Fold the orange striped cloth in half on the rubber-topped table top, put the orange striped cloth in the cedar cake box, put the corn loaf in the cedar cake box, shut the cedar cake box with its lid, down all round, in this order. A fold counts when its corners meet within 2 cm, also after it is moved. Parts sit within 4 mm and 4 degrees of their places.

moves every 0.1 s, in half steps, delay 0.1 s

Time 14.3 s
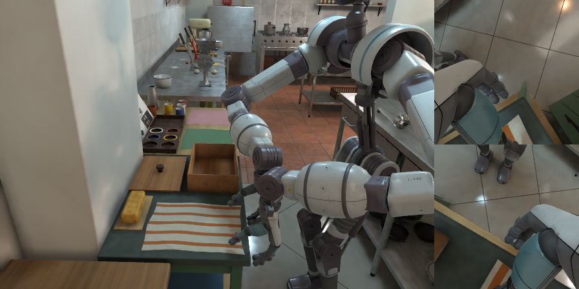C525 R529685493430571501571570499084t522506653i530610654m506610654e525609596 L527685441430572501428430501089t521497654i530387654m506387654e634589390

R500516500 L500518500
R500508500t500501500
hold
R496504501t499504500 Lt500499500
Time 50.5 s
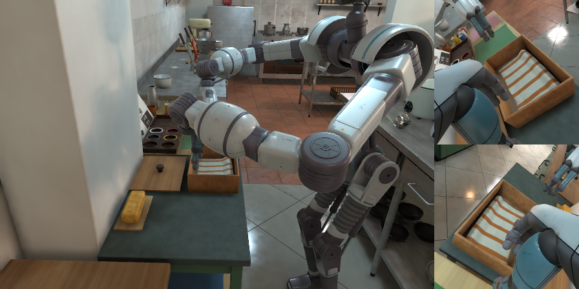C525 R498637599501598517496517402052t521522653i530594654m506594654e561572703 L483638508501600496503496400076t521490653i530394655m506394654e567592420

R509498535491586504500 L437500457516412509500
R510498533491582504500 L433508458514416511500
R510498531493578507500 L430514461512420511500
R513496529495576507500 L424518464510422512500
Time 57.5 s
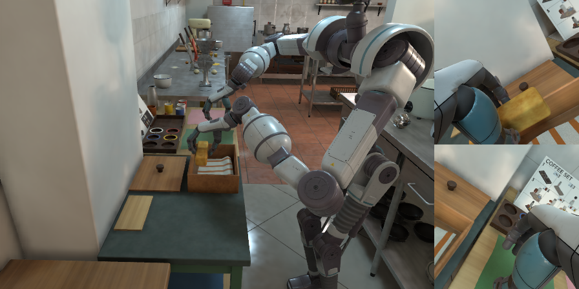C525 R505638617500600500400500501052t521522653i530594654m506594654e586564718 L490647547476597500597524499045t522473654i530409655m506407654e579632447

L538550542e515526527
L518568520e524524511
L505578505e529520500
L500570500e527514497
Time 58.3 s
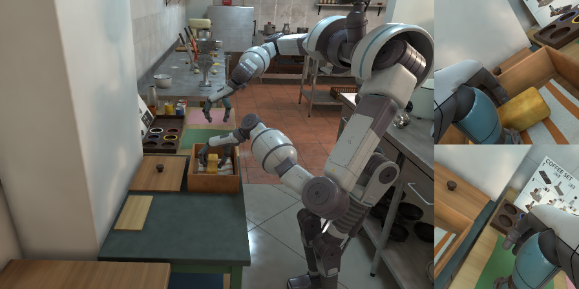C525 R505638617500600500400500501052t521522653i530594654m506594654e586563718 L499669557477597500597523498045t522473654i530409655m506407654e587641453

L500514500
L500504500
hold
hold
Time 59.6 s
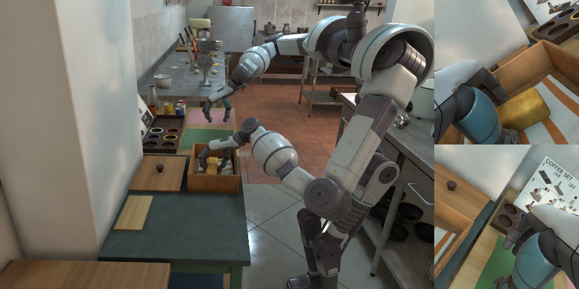C525 R505638617500600500400500501052t521522653i530594654m506594654e586563718 L499672557477597500597523498046t521474654i530408655m506407654e589642453

Lt500501500
Lt500504500i500497500m500496500
Lt500510500i500493500m500493500
Lt500513500i500489500m500490500
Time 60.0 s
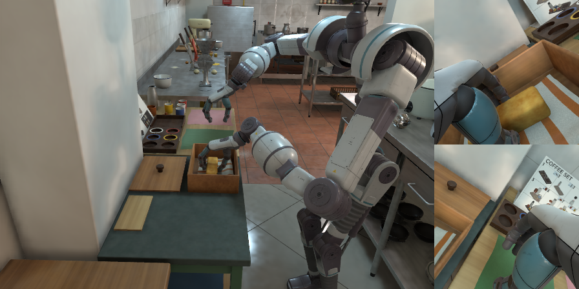C525 R505638617500600500400500501052t521522653i530594654m506594654e586563718 L499673557477597500597523499050t521475654i530405655m506404655e589642453

Lt500509500i500492500m500493500
Li500497500m500497500
Lm500501500
L500494500m500502500
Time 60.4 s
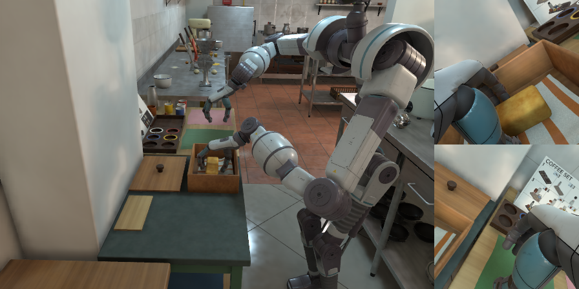C525 R505638617500600500400500501052t521522653i530594654m506594654e586563718 L499673557477597500597523499071t521487654i530396655m506395655e589642453

L500478500
L498462500
L500450500
L500442500e476484499
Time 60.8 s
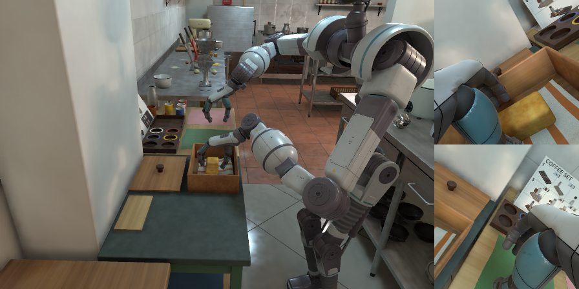C525 R505638617500600500400500501052t521522653i530594654m506594654e586563718 L499667557477597500597523499070t521487654i530396655m506397655e587641453

L500428502e467480502
L500424500e467480503
L500436500
L500456500
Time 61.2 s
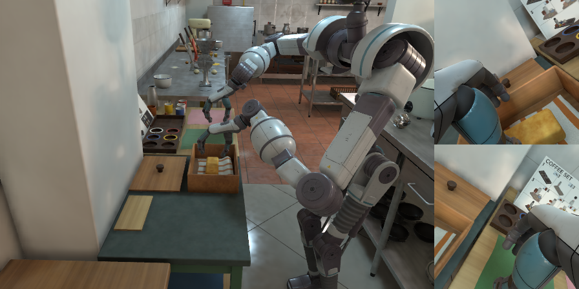C525 R505638617500600500400500501052t521522653i530594654m506594654e586563718 L499652557477597500597523499070t521487654i530396655m506397655e582638453

L500480500
hold
hold
R487500493 L504496480501500496500
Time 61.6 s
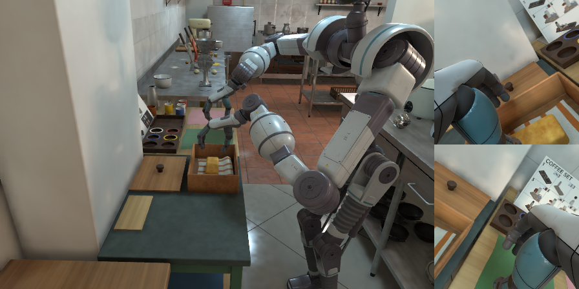C525 R505638617500600500400500501052t521522653i530594654m506594654e586563718 L499648557477597500597523499070t521487654i530396655m506397655e579636454

R474500487 L509492457499500494500
R458500477 L515490427500500490500e520478439
R443502468 L519488408501500486500e528470420
R434502462 L520486392501500484500e536464411
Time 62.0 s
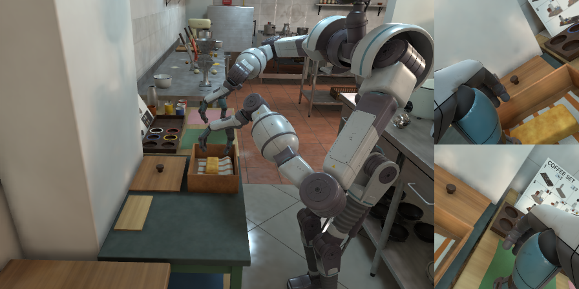C525 R498638613501600500400501501052t521522653i530594654m506594654e581567715 L502646546482598500598518499070t521487654i530397655m506397655e582634447

R432502462 L523486386499500484500e543460409
R431504458 L523486386499500484500e547454407
R430508451 L523484386499500484500e553448411
R430518443 L525488387499500485500e559446412
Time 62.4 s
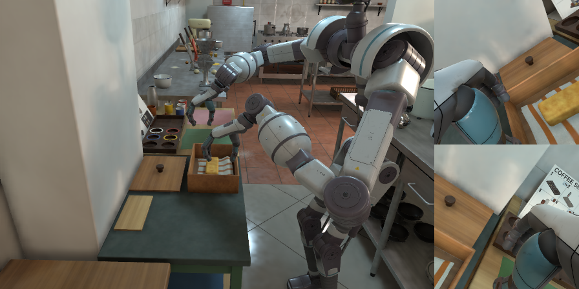C525 R484639604501600500400501501052t521522653i530594654m506594654e569576707 L508643522494600500600506498070t521487654i530397655m506397655e591626428

R426522434 L524492389500500490500e566444415
R428532424 L523496395e571444420
R427534418 L522494400e574440427
R429538414 L521496406
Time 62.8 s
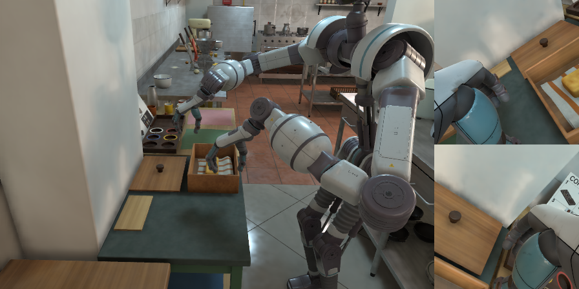C525 R468645590501600500400501501052t521522653i530594654m506594654e554586693 L513642499500600500600500498070t521487654i530397655m506397655e606614410

R432540413 L520498410
R434544413e441536409 L522502413
R434542413e445528407 L521500415
R437538416e451526409 L519500418
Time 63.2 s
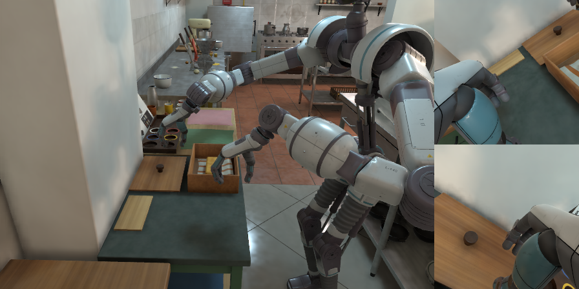C525 R454653571501600500400501501052t521522653i530594654m506594654e540595674 L518641480500600500600500498070t521487654i530397655m506397655e622601396

R444538423e460526414 L517502424
R457530442e471518433 L514502442
R469518461 L508498461
R485510483 L506500481
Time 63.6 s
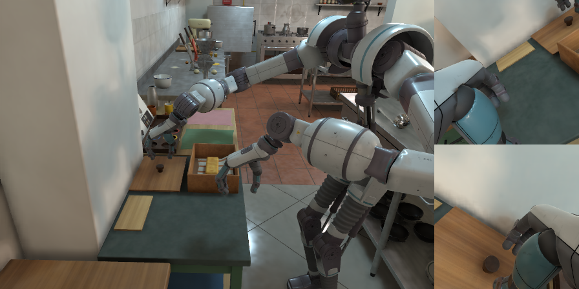C525 R443660556501600500400501501052t521522653i530594654m506594654e531600656 L521641465500600500600500498070t521487654i530397655m506397655e635586389

hold
hold
hold
R503512495
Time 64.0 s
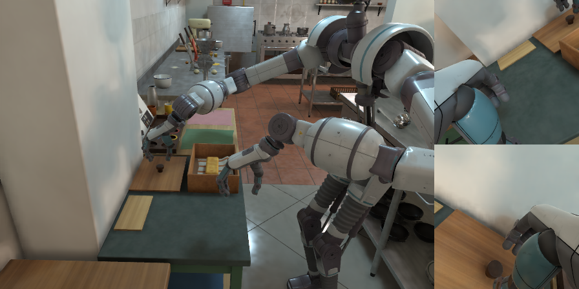C525 R442661555501600500400501501052t521522653i530594654m506594654e530600653 L522641464500600500600500499070t521487654i530397655m506397655e637583388

R506522489
R506530489
R503530495
R502532498
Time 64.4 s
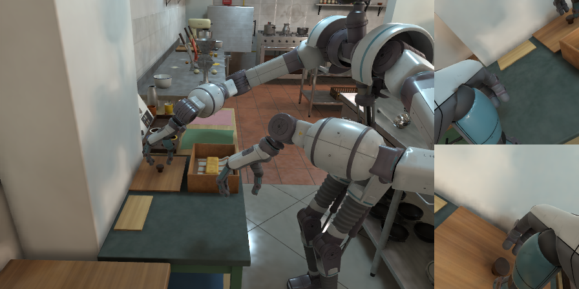C525 R443665553501600500400501501052t521522653i530594654m506594654e531602652 L522641464500600500600500499070t521487654i530397655m506397655e637583388

R500526500
R500514500
hold
hold
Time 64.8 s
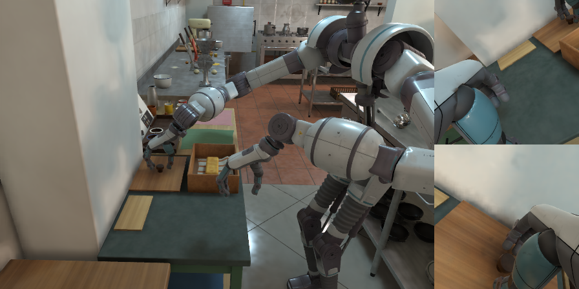C525 R443670553500600500400500501052t521522653i530594654m506594654e532605651 L522641464500600500600500499070t521487654i530397655m506397655e637583388

hold
Rt501505500i500497500m500497500
Rt501506500i500496500m500495500
Rt500506500i500496500
Rt500504500i500496500m500495500
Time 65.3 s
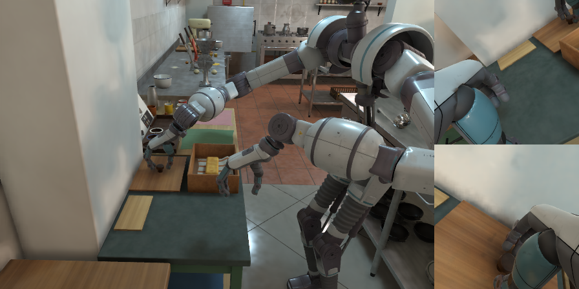C525 R443670553500600500400500501045t522526653i530591654m506591654e532605651 L522641464500600500600500499070t521487654i530397655m506397655e637583388

Rt500503500i500496500m500495500
Rt500503500i500496500m500495500
Rt500503500i500496500m500495500
Rt500503500i500496500m500495500
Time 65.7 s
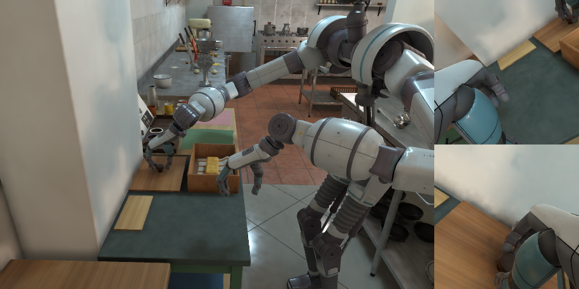C525 R443670553500600500400500501036t522530653i530587654m506585654e532605651 L522641464500600500600500499070t521487654i530397655m506397655e637583388

Rt500503500i500496500m500495500
Rt500504500i500496500m500501500
Rt500504500i500496500m500501500
Rt500504500i500501500
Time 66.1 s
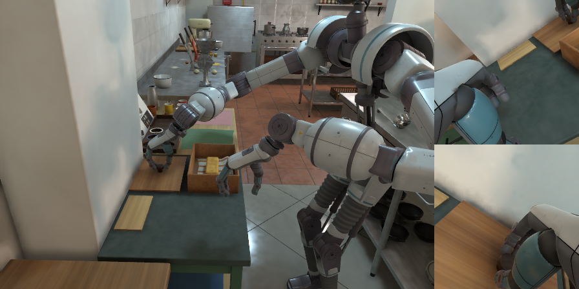C525 R443670553500600500400500501029t522534653i530583655m506583655e532605651 L522641464500600500600500499070t521487654i530397655m506397655e637583388

Rt500504500
Rt500504500
Rt500502499i500496499m500498499
Rt500508498i500491499m500496499
Rt501514496i499488497m500493498
Rt501513496m500495498
Rt501511497i499492498m500496499
Ri500492498
hold
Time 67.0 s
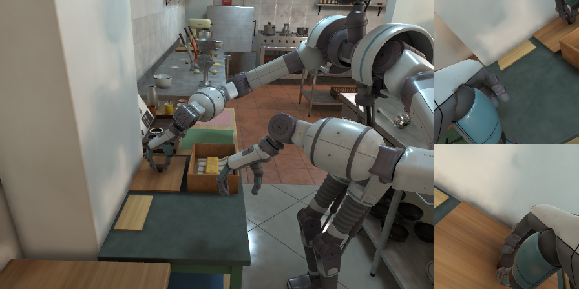C525 R443670553500600500400500501024t522537653i530581654m505582654e532605651 L522641464500600500600500499070t521487654i530397655m506397655e637583388

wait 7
R500486500
R500470500
R498454500t501512497m501495498e490478508
R500444500t501513496i499490497e488474510
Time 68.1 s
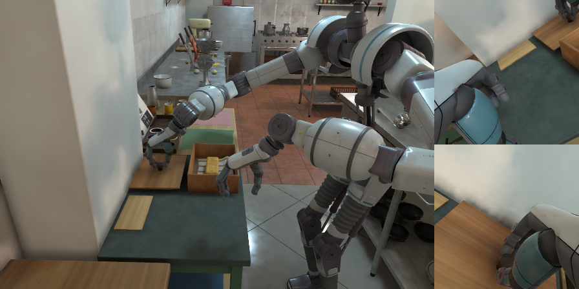C525 R443666553500600500400500501024t522537653i530581654m505582654e532604651 L522641464500600500600500499070t521487654i530397655m506397655e637583388

R500434498t501515496i499489497m501494498e488472508
R500424498t501516495e488470508
R500418498i500489497e488468508
R510428502e492472511
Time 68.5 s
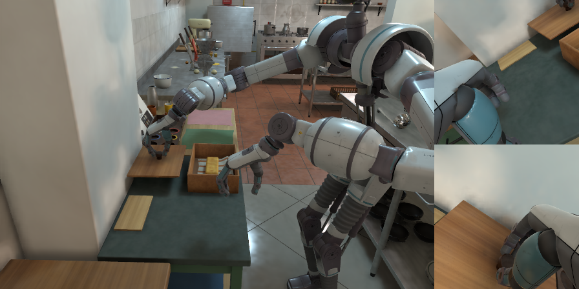C525 R443652553500600500400500501023t521537653i530581654m506582654e529598653 L522641464500600500600500499070t521487654i530397655m506397655e637583388

R536448501500500500500e502484521
R567470499e513496529
R590492500e520508533
R593494502e522508531
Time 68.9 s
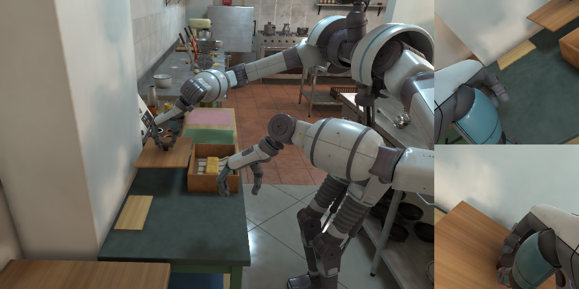C525 R453643553500600500400500501023t521538653i530581654m506582654e529595657 L522642464500600501600500499070t521487654i530397655m506397655e637584388

R596500501e523510529
R594498500e522508525
R596500499e520510522
R596500501e518510520
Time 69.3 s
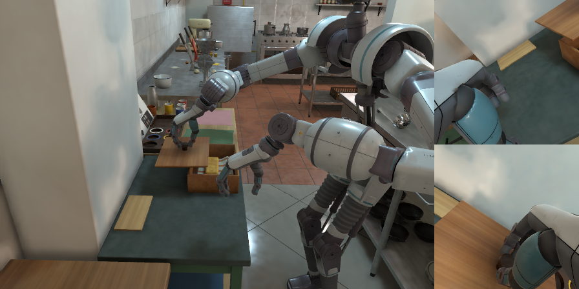C525 R473642554499600499400499501023t521538653i530581654m506582654e534597664 L522641464500600500600500499070t521487654i530397655m506397655e637583388

R596502501e517512516
R594500500e516512513
R587500501e515512509
R580506500t502516496m500494498e513514505
